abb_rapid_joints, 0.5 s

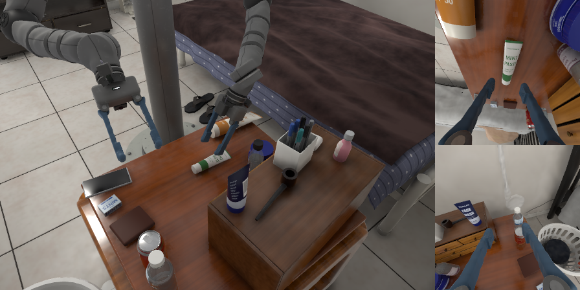R joints 26 35 -36 98 24 -59 57, 695 -252 319, 84 5 -54, 6 -100 0, 68. L joints 36 13 -58 61 79 -64 -32, 553 -4 95, 10 -49 -87, 98 20 0, 60. Camera 1197 -306 812, -63 31 -71, 43 90 1
T_ROB_R: MoveAbsJ [25.7,34.6,-36.2,97.7,24.1,-59.0,57.3], vmax, fine, tool0;
T_ROB_R: g_MoveTo 68.5;
T_ROB_L: MoveAbsJ [36.4,13.5,-57.7,61.1,78.8,-63.8,-32.4], vmax, fine, tool0;
T_ROB_L: g_MoveTo 59.9;

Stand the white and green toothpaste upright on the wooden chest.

T_ROB_L: MoveAbsJ [36.8,5.8,-56.7,44.7,79.2,-56.9,-44.7], vmax, fine, tool0;
